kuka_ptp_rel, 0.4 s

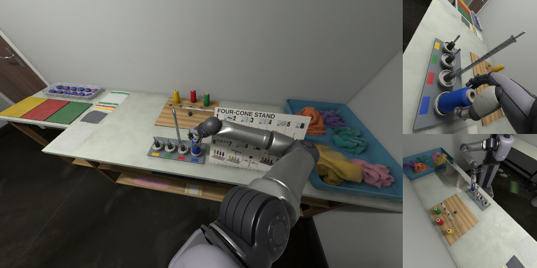R joints 136 105 37 124 57 59 -145, 423 -337 121, 0 0 -100, 100 -9 0, 48, tips 13 8 104, 21 70 105, 6 69 105, -8 34 52. Torso joints 767. Base. Head -45 49. Camera 105 -58 657, 46 -47 -75, -71 -70 0

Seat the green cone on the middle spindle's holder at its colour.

PTP_REL {A1 0.27, A2 0.10, A3 0.99, A4 0.31, A5 0.81, A6 1.09, A7 -0.41}
GRIP(49.9)
SET_index({index_x -0.9, index_y -0.6, index_z 0.1})
SET_ring({ring_x 0.0, ring_y -0.1, ring_z 1.5})
